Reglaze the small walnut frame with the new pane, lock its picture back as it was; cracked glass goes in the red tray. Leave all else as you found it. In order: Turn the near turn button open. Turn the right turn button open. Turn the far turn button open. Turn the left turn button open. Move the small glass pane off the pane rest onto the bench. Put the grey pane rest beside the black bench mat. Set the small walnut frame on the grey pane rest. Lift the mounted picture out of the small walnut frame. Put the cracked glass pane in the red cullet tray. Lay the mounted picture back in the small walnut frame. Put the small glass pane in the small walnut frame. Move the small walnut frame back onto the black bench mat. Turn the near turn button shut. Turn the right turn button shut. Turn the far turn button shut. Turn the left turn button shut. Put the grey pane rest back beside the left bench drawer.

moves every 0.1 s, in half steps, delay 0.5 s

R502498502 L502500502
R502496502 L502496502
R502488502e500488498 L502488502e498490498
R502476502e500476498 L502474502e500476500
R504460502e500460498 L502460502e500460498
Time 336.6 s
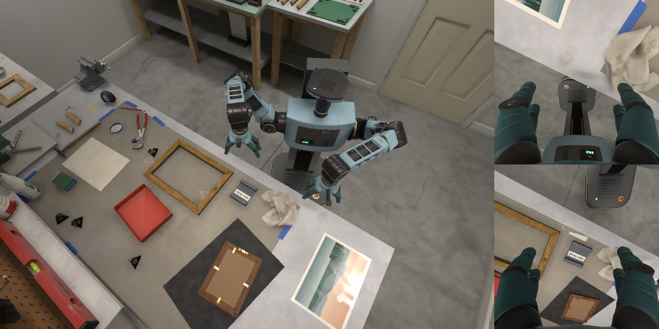C560 R481709386500600500599500486112t519434631i519566631m481566631r481434631e477685456 L559733346500600500401500514112t519566631i519434631m481434631r481566631e622693388

R504446502e500450498 L504448502e500450500
R504434502e504442494 L504436502e496446500
R502432502e504442494 L504434502e496444500
R502436502e502442496 L502436502e496446500
R502440502e500442498 L502440502e498446500
R502442502e500442498 L502442502e498444498
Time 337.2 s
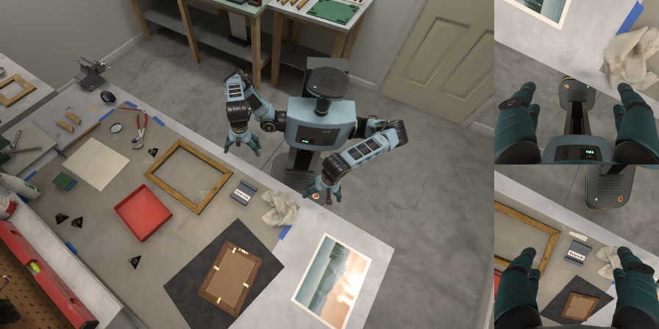C560 R481705386500600500599500486112t519434631i519566631m481566631r481434631e477680456 L559729346500600500401500514112t519566631i519434631m481434631r481566631e622688388

R504442502e500442498 L502442502e498444500
R504440502e502442498 L502440502e498444500
R504442502e500444498 L502442502e498444500
R502442502e500444498 L502442502e498444498
R502442502e500442498 L502444502e500444498
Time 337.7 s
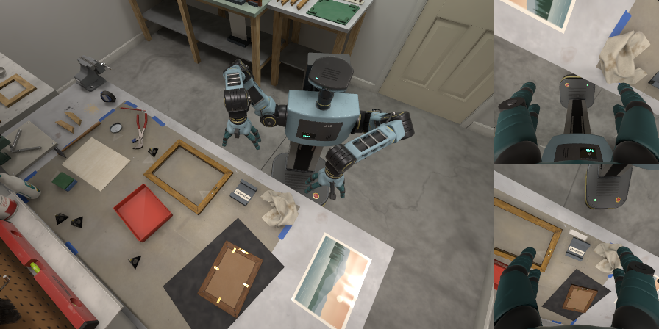C560 R481692386500600500599500486112t519434631i519566631m481566631r481434631e477669455 L559716346500600500401500514112t519566631i519434631m481434631r481566631e621677388

R502442502e500442498 L502444502e500444498
R504440502e500442498 L504442502e500444498
R504442502e500442498 L504442502e500444500
R504442502e500442498 L504440502e498444500
R502442502e500442498 L502442500e498444500
